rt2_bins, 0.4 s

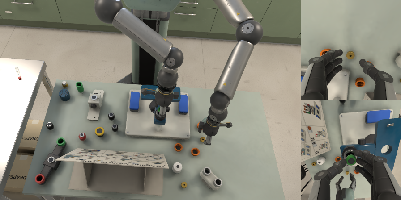R 570 81 218, -2 -1 -100, -100 0 2, 23, tips 0 -20 145, 23 17 146, 0 21 147, -23 17 146. L 615 310 59, 0 1 -100, 100 0 0, 43, tips 0 31 145, 23 -29 147, 0 -29 147, -23 -29 147. Base. Camera 1149 10 1182, -54 2 -84, -4 100 5

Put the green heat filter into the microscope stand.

0 130 127 121 132 127 128 238 128 128 128 128 128 128 128 128 128 128 128 128 128 128 128 128 128 128 168 128 128 128 128 128 128 128 128 128 128 128 128 128 128 128
